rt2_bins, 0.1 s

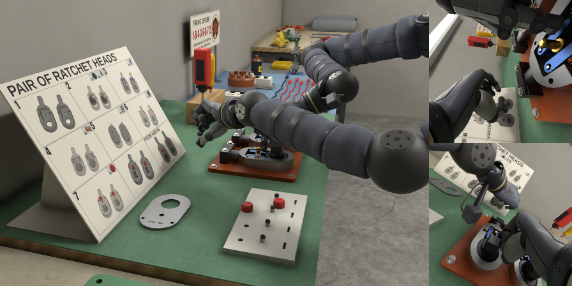R 500 -142 47, 36 4 -93, 90 -27 34, 0, tips 21 44 80, 17 48 124, 6 44 74, -10 41 66, -22 39 59. L 663 -172 60, 68 -25 -69, 10 96 -26, 5, tips 18 -33 106, 18 -62 108, 7 -44 74, -10 -40 66, -22 -39 59. Base. Camera 681 778 422, -6 -93 -37, -100 6 0

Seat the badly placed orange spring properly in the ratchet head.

0 128 128 127 128 128 128 255 128 128 128 128 128 128 128 128 128 128 128 128 128 128 128 128 128 128 128 128 128 242 128 128 128 128 128 128 128 128 128 128 128 128 128 128 128 128 128 128
